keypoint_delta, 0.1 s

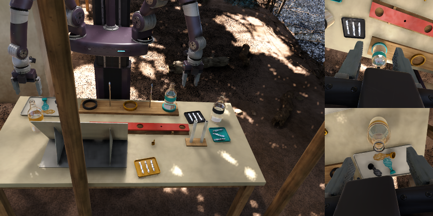R -587 815 1072, 0 100 0, -100 0 -7, 94. L 217 736 1152, 0 100 1, -98 0 -19, 55. Base. Camera 1071, 6 62 78, 100 -10 0

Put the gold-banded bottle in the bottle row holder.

R500501500501500499501500500 L500501499 B500500500
